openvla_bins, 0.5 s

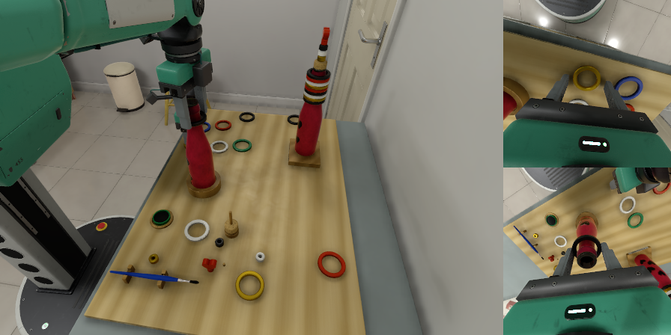R -120 -110 567, 0 73 69, 39 -63 67, 54. L -179 -87 829, -2 73 69, 8 -68 73, 70. Base. Camera 542, 1 -73 -69

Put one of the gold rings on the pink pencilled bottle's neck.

128 150 148 128 128 128 102 128 132 132 128 128 128 163 128 128 128
